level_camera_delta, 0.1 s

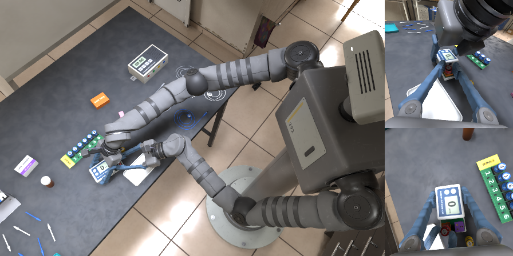R -280 1153 353, -38 87 -30, -61 1 79, 64. L -203 1125 386, -92 36 -17, -18 0 98, 19. Camera 1981, 7 90 44, 100 -7 0

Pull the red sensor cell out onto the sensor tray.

R496503501500498501489 L511495503500500500481
